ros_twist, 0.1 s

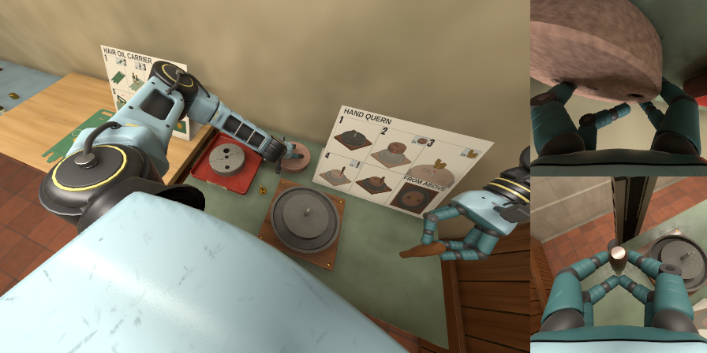R 374 -203 251, -73 19 -66, 25 97 -1, 20, tips 19 -18 130, 19 18 131, -19 6 127, -19 -6 127. L 551 261 36, 65 11 -76, -35 92 -17, 92, tips 18 51 132, 19 -57 129, -19 9 116, -19 39 132. Base. Head 37 60. Camera 108 40 646, 40 30 -86, 60 -80 0

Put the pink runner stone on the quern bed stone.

right_twist: {linear: {x: 0.000, y: 0.000, z: 0.000}, angular: {x: 0.00, y: 0.00, z: 0.00}}
right_gripper: {position: 0.005}
right_thumb: {thumb_x: 0.000, thumb_y: 0.000, thumb_z: 0.000}
right_index: {index_x: 0.000, index_y: 0.000, index_z: 0.000}
right_middle: {middle_x: 0.000, middle_y: 0.000, middle_z: 0.000}
right_ring: {ring_x: 0.000, ring_y: 0.000, ring_z: 0.000}
left_twist: {linear: {x: -0.001, y: 0.006, z: 0.006}, angular: {x: 0.00, y: 0.00, z: 0.00}}
left_gripper: {position: 0.077}
left_thumb: {thumb_x: 0.000, thumb_y: 0.000, thumb_z: 0.000}
left_index: {index_x: 0.000, index_y: 0.000, index_z: 0.000}
left_middle: {middle_x: 0.000, middle_y: 0.023, middle_z: -0.012}
left_ring: {ring_x: 0.000, ring_y: 0.000, ring_z: 0.000}
cmd_vel: {linear: {x: 0.000, y: 0.000}, angular: {z: 0.00}}
head: {pan: 0.00, tilt: 0.00}
